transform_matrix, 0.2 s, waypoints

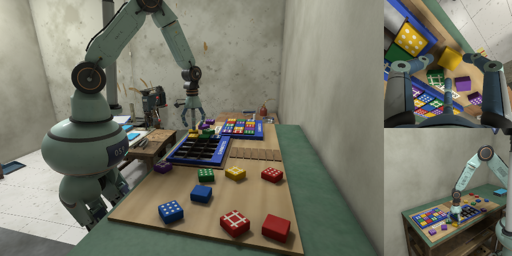R 309 286 63, 0 -1 -100, -28 96 -1, 66, tips 0 -40 147, 36 20 147, -35 21 147. Base. Camera 600 -721 366, -27 92 -29, 96 27 -5
matrix: -0.959 -0.283 0.002 0.309 -0.283 0.959 -0.007 0.286 0.000 -0.007 -1.000 0.063; gripper: 0.066; thumb: 0.000 -0.040 0.147; index: 0.036 0.020 0.147; middle: -0.035 0.021 0.147
base: 0.000 0.000 0.000

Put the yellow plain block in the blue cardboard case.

matrix: -0.958 -0.288 -0.002 0.308 -0.288 0.958 -0.002 0.288 0.002 -0.001 -1.000 0.057; gripper: 0.065; index: 0.035 0.020 0.147
